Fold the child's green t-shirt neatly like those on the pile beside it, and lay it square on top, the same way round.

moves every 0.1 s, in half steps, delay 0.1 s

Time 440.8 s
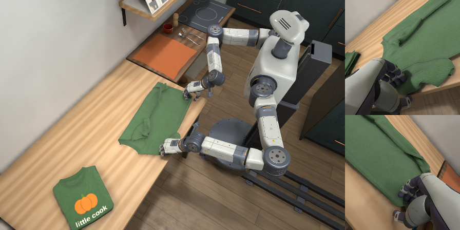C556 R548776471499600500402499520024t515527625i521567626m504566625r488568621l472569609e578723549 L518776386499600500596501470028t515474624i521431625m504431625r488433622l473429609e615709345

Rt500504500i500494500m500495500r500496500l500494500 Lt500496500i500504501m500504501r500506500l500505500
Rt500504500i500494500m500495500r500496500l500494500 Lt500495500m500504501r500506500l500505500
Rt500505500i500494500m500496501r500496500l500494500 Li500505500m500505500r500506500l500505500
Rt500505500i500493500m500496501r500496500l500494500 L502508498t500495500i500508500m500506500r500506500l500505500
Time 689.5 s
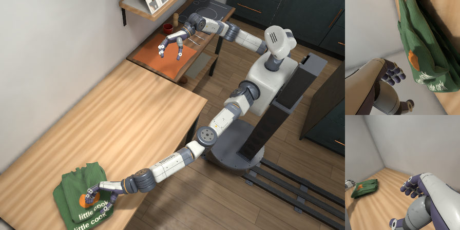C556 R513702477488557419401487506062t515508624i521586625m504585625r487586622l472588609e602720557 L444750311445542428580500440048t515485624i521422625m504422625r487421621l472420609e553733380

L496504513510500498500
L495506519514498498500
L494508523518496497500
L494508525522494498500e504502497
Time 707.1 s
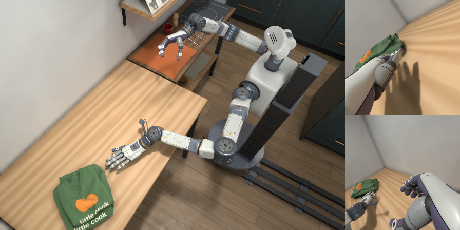C556 R513702477488557419401487506062t515508624i521586625m504585625r487586622l472588609e602720557 L461783375469594482581535548028t556396574i526359600m504347602r482355597l460377585e574734366

L496520499e496512501
Le498508500
hold
hold
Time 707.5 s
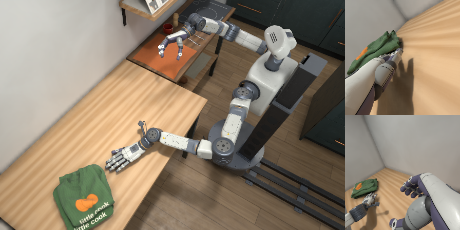C556 R513702477488557419401487506062t515508624i521586625m504585625r487586622l472588609e602720557 L461786375470594482580535548028t556396574i526359600m504347602r482355597l460377585e573735367

hold
L496498499
L492496499502498500500
L488494500502496500500
L488494500500496500500
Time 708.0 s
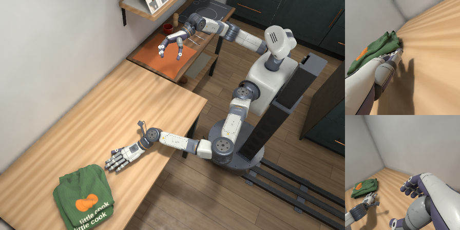C556 R513702477488557419401487506062t515508624i521586625m504585625r487586622l472588609e602720557 L460786375471594483580534549028t556396574i526359600m504347602r482355597l460377585e571735368

L486494498500496500500
L486494498500494500500
L483492497500494500500
L481492497500494500500
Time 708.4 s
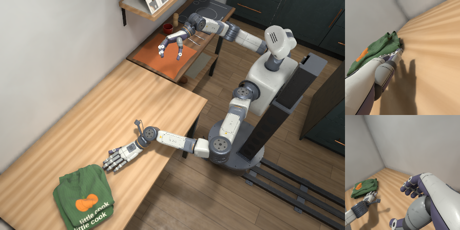C556 R513702477488557419401487506062t515508624i521586625m504585625r487586622l472588609e602720557 L457785374471594482578534552028t556396574i526359600m504347602r482355597l460377585e568736369

L481492497
L483492495500496500500
L483492493500496500500
L483494493500496500500
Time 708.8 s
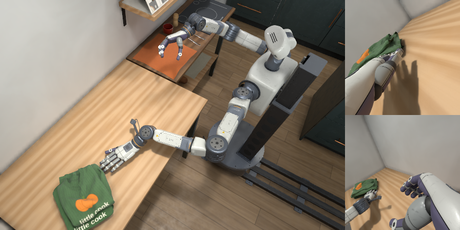C556 R513702477488557419401487506062t515508624i521586625m504585625r487586622l472588609e602720557 L453783374472594481577534554028t556396574i526359600m504347602r482355597l460377585e565736371

L483494493
L485494492500496500500
L485494494
L487496492
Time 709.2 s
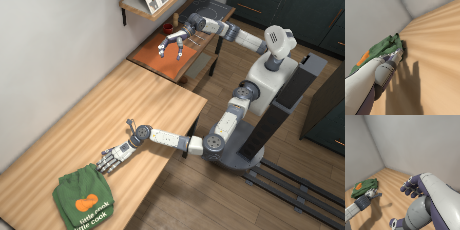C556 R513702477488557419401487506062t515508624i521586625m504585625r487586622l472588609e602720557 L450781372473594480575534557028t556396574i526359600m504347602r482355597l460377585e562737373

L489498494500498500500
L491498493m501500499
hold
hold
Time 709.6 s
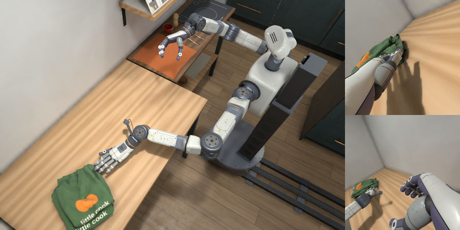C556 R513702477488557419401487506062t515508624i521586625m504585625r487586622l472588609e602720557 L448781371473594480575534557028t556396574i526359600m504347602r482355597l460377585e560737374

Lm500499500
hold
hold
hold
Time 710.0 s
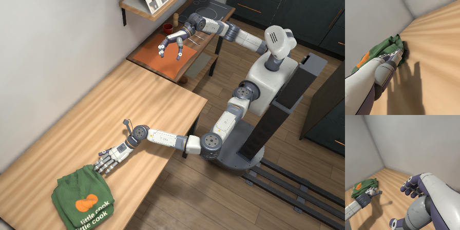C556 R513702477488557419401487506062t515508624i521586625m504585625r487586622l472588609e602720557 L447781371473594480575534557029t556396574i526359600m505346601r482355597l460377585e560737374

L505494503m499501501
L509486507498502502500
L513480508
L515476508
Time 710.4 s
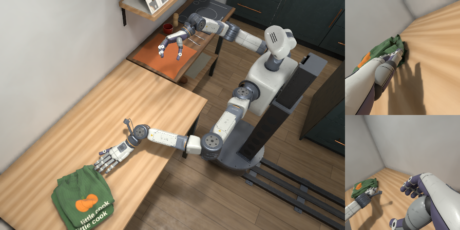C556 R512702477488557419401487506062t515508624i521586625m504585625r487586622l472588609e602720557 L449779372472594479575535557028t556396574i526359600m504347603r482355597l460377585e562737373

L513472504500502500500
L510468498498504500500
L509462490498504502500
L508460485498504502500
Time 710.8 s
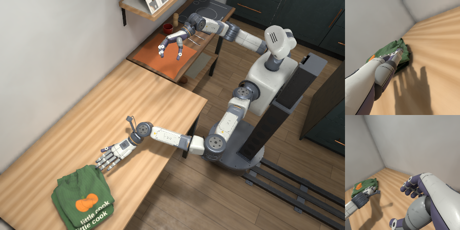C556 R513702477488557419401487506062t515508624i521586625m504585625r487586622l472588609e602720557 L451773372471593479576536555028t556396574i526359600m504347603r482355597l460377585e565736371

L504458477498504502500
L500462474498504502500
L497464468498504502500
L494466466498506500500
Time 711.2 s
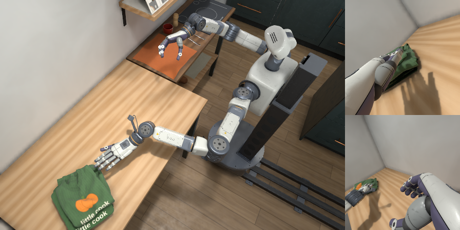C556 R513702477488557419401487506062t515508624i521586625m504585625r487586622l472588609e602720557 L452765367469593479576538552028t556396574i526359600m504347602r482355597l460377585e567735370

L492470465
L490474465498504502500
L488480465499504504500
L488480464499504504500
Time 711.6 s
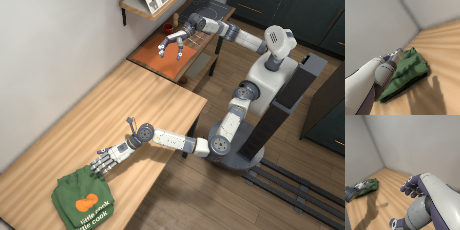C556 R513702477488557419401487506062t515508624i521586625m504585625r487586622l472588609e602720557 L450759361468592479578538550028t556396574i526359600m504347602r482355597l460377585e567735370

L488484465500504502500
L487486468e487510506
L487488472498504502500
L489490473
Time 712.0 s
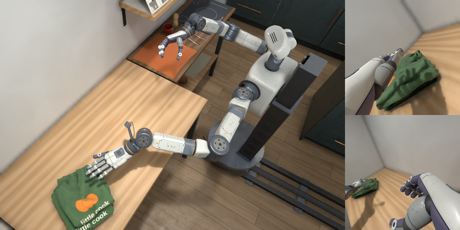C556 R513702477488557419401487506062t515508624i521586625m504585625r487586622l472588609e602720557 L447756354466592480579539548028t556396574i526359600m504347602r482355597l460377585e565736371

L492492475
L492494479498502500500
L494498489
L497498494
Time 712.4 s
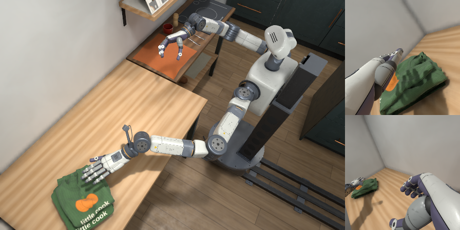C556 R513702477488557419401487506062t515508624i521586625m504585625r487586622l472588609e602720557 L445754349465591480579541546028t556396574i526359600m504347602r482355597l460377585e563737372

L500498500500500502500
hold
hold
L495508497
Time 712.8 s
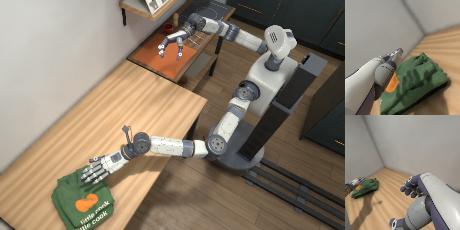C556 R513702477488557419401487506062t515508624i521586625m504585625r487586622l472588609e602720557 L445754348464591480579541545028t556396574i526359600m504347602r482355597l460377585e563737372

L493514493502500498500
L489518494
L488520492502500498500
L487524492
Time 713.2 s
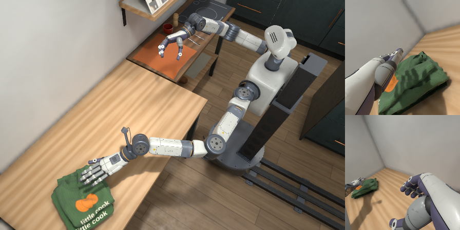C556 R513702477488557419401487506062t515508624i521586625m504585625r487586622l472588609e602720557 L443756347465592480579540546028t556396574i526359600m504347602r482355597l460377585e561737373

L486526490502500498500
L486528490502500498500
L486530490501502496500
L487530492
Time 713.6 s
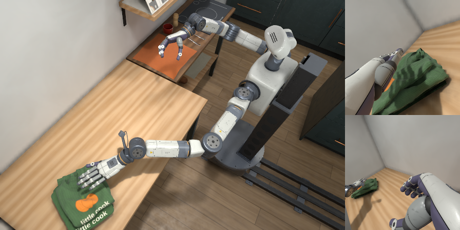C556 R513702477488557419401487506062t515508624i521586625m504585625r487586622l472588609e602720557 L441762345467592481580538546028t556396574i526359600m504347602r482355597l460377585e558737376

L488532492502500498500
L491532493502500498500
L493532495501500496500
L496532499
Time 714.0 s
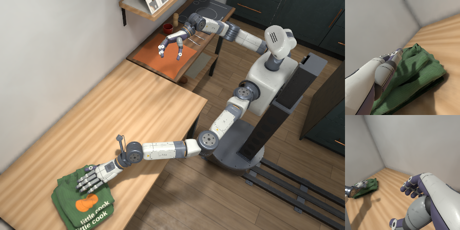C556 R513702477488557419401487506062t515508624i521586625m504585625r487586622l472588609e602720557 L439768344468593483581536546028t556396574i526359600m504347602r482355597l460377585e555737377

L498532500502500498500
L500528500
L502524498502502498500
L502522500
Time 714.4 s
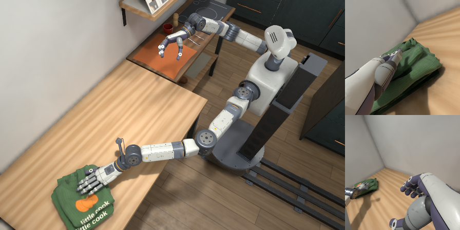C556 R513702477488557419401487506062t515508624i521586625m504585625r487586622l472588609e602720557 L438775344470594484582534546028t556396574i526359600m504347602r482355597l460377585e554738378

L500518500502500498500
L500512500
L500504500
L500500502
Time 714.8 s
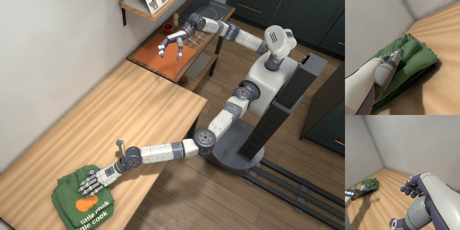C556 R513702478488557419401487506062t515508624i521586625m504585625r487586622l472588609e602720557 L438778343471595484583533546028t556396574i526359600m504347602r482355597l460377585e553738379

L501500504i500497495
L501500506i500496495
L501500506i501496494
L501500508i501497496
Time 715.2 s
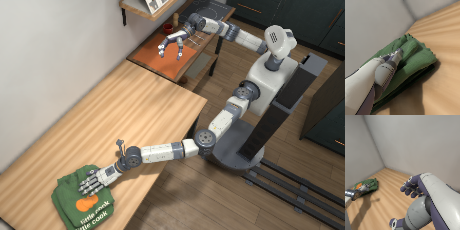C556 R513702477488557419401487506062t515508624i521586625m504585625r487586622l472588609e602720557 L438778344471594484583533546029t556396574i526357598m504347602r482355597l460377585e554738378

L501502508500502500500i501499498
L502502510i500499498
L501500508i500499498
L502500510
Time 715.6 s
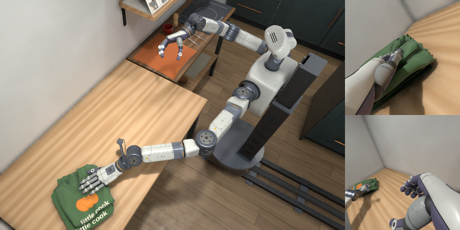C556 R513702477488557419401487506062t515508624i521586625m504585625r487586622l472588609e602720557 L439778346471594485583533545029t556396574i526358599m504347602r482355597l460377585e555738378

L500502510i501497496
L502502510i501497495
L501500508500502500500i501497495
L501500508i501497494
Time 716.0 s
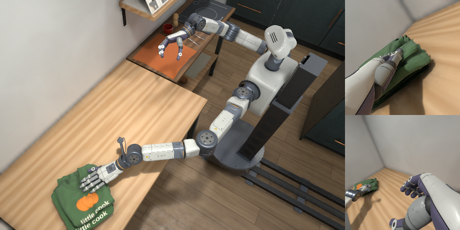C556 R513702477488557419401487506062t515508624i521586625m504585625r487586622l472588609e602720557 L439778348471594485583533545029t556396574i526358598m504347602r482355597l460377585e556738377

L501500506i501497495
L501502506i501497494
L501500504i501497495
Li500498498
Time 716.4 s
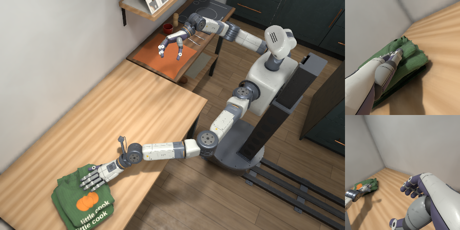C556 R513702477488557419401487506062t515508624i521586625m504585625r487586622l472588609e602720557 L439778349471594485583533544030t556396574i527356597m504347602r482355597l460377585e556737377

L500500502
hold
hold
hold
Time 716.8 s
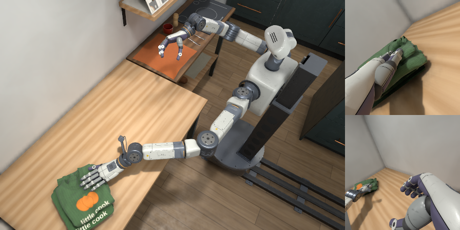C556 R513702477488557419401487506062t515508624i521586625m504585625r487586622l472588609e602720557 L439778349471594485583533544030t556396574i527355595m504347602r482355597l460377585e556737377

L498490500i500501500
L498480500500502500500
L498472500i500501501
L500470500498502502500i500501501
L500466500
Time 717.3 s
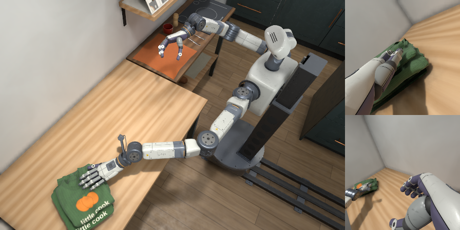C556 R513702477488557419401487506062t515508624i521586625m504585625r487586622l472588609e602720557 L439775349471594485584533544030t556396574i527356595m504347602r482355597l460377585e556737377

L504462499498502502500
L508462497498502502500
L511462492498502502500
L516466489498504502500
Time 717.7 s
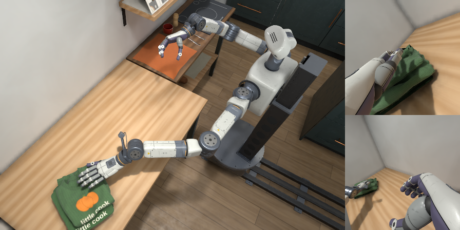C556 R513702477488557419401487506062t515508624i521586625m504585625r487586622l472588609e602720557 L440766349469594484584535542029t556396574i527357597m504347602r482355597l460377585e558737375

L522466486
L528468483500502502500
L531470481498502502500e531504481
L535474478499502504500
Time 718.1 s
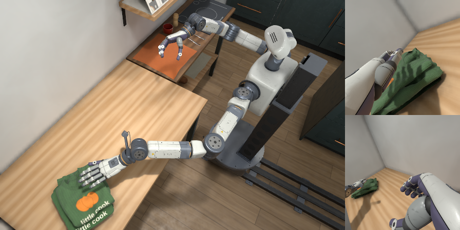C556 R513702477488557419401487506062t515508624i521586625m504585625r487586622l472588609e602720557 L445760346467593484584537540029t556396574i527357597m504347602r482355597l460377585e563736372

L535478478
L535480478500502502500
L535482480498504502500
L535484478
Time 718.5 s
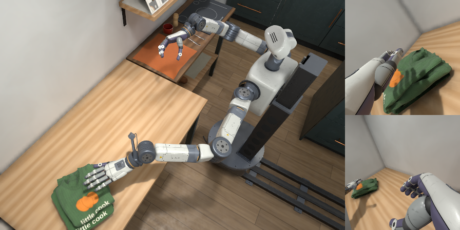C556 R513702477488557419401487506062t515508624i521586625m504585625r487586622l472588609e602720557 L452755341465592484584539539029t556396574i527357597m504347602r482355597l460377585e571736368

L531486481
L526486484500502500500
L520490488500502502500
L515494491
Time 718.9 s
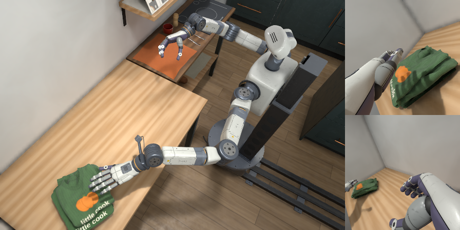C556 R513702477488557419401487506062t515508624i521586625m504585625r487586622l472588609e602720557 L458752338464592484584540537029t556396574i527357597m504347602r482355597l460377585e576736365

L506498497
hold
hold
hold
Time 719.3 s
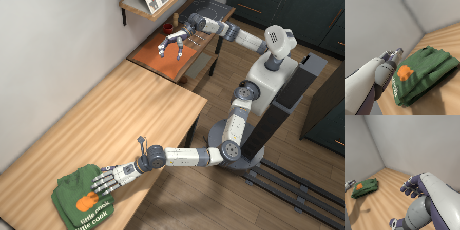C556 R513702477488557419401487506062t515508624i521586625m504585625r487586622l472588609e602720557 L459751337463591484584540537029t556396574i527357597m504347602r482355597l460377585e577736365

L506500487
L510500474
L514502463500498500500
L516502461
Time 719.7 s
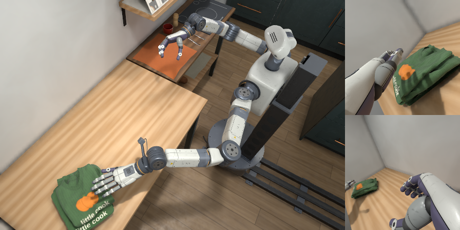C556 R513702477488557419401487506062t515508624i521586625m504585625r487586622l472588609e602720557 L460751334463592484584540537029t556396574i527357597m504347602r482355597l460377585e578736365

L519502456500496500500
L518502452
L520504450500496500500
L520508448
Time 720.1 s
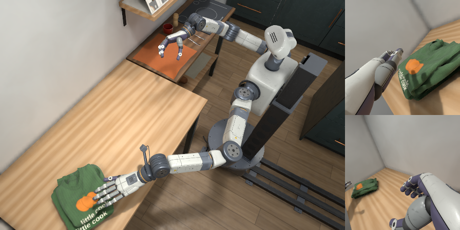C556 R513702477488557419401487506062t515508624i521586625m504585625r487586622l472588609e602720557 L464752324463592483583540539029t556396574i527357597m504347602r482355597l460377585e579737364

L519510446500496498500
L519514444
L515518447500496500500
L514522449
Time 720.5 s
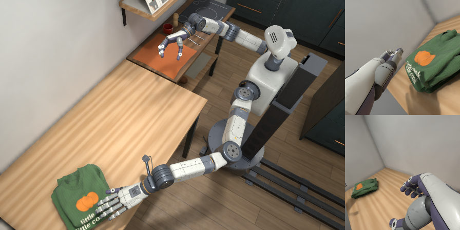C556 R513702477488557419401487506062t515508624i521586625m504585625r487586622l472588609e602720557 L467754314465592483582539541029t556396574i527357597m504347602r482355597l460377585e578737365

L512528451498496500500
L509534454498496500500
L503540459500496500500
L498546464500496500500
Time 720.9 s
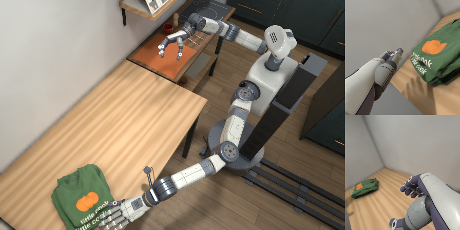C556 R513702477488557419401487506062t515508624i521586625m504585625r487586622l472588609e602720557 L470759304465592481581540542029t556396574i527357597m504347602r482355597l460377585e575739366

L495552470500496498500
L494554477500496498500
L493556481500496500500
L491556485500496500500
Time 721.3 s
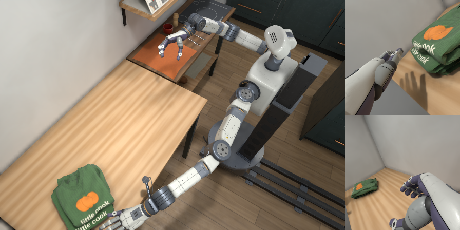C556 R513702477488557419401487506062t515508624i521586625m504585625r487586622l472588609e602720557 L469771297466592481580539545029t556396574i527357597m504347602r482355597l460377585e566743371

L490552491500496500500
L491546495
L494540499500498500500e458504529
L494532501500498500500e475506518
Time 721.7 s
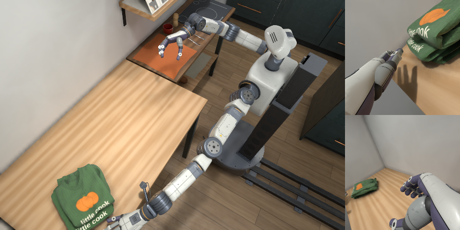C556 R513702477488557419401487506062t515508624i521586625m504585625r487586622l472588609e602720557 L467782295466592480579540547029t556396574i527357597m504347602r482355597l460377585e557744376

L496530503e493512507
L498530502500498498500e496512503
L498522502e498508502
L498510500500498500500e500504500
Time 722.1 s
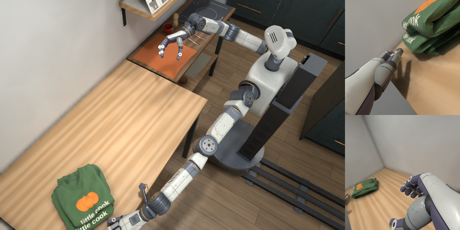C556 R513702477488557419401487506062t515508624i521586625m504585625r487586622l472588609e602720557 L467787296466592479579539548029t556396574i527357597m504347602r482355597l460377585e556746378

Le500498500
hold
hold
hold
hold
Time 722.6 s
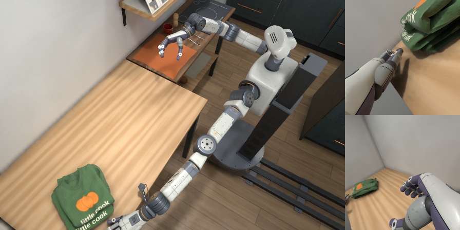C556 R513702477488557419401487506062t515508624i521586625m504585625r487586622l472588609e602720557 L466788296467592479578540548029t556396574i527357597m504347602r482355597l460377585e556747378

L500500502
L498500502
L495500505e493500505
L493502505e491500508
L493500507
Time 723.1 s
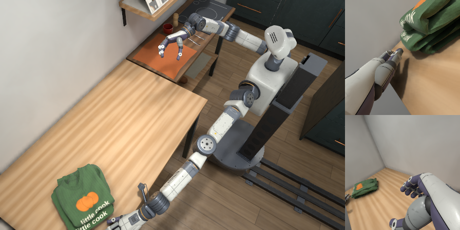C556 R513702477488557419401487506062t515508624i521586625m504585625r487586622l472588609e602720557 L466788297467592479578539548029t556396574i527357597m504347602r482355597l460377585e555747378

L493500507
L493500507e507502493
L493500507e512502488
L493500509e516500485
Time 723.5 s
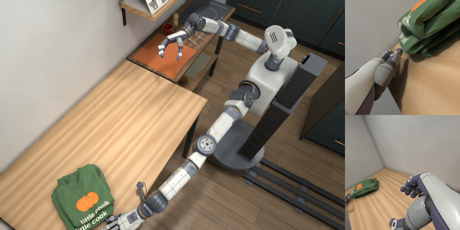C556 R513702477488557419401487506062t515508624i521586625m504585625r487586622l472588609e602720557 L464788298466592479578540548029t555396574i527357597m504347602r482355597l460377585e556747377

L492502512e516496485
L492500512e514494487
L493502509e505498491
L491498510t502501500
